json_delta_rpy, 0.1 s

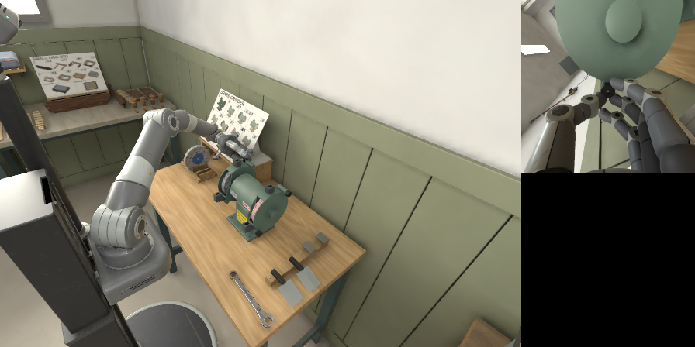R 624 167 247, 8 -100 -4, 60 8 -79, 3, tips 0 -15 174, 30 11 178, 0 12 177, -30 -6 171. Base. Camera 34 -645 882, 52 62 -58, 79 -61 5

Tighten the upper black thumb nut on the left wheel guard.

{"arm": {"position": {"x": -1.0, "y": 0.0, "z": -1.0}, "rotation": {"roll": -0.1, "pitch": -3.0, "yaw": 0.1}, "grip": 0.00}}
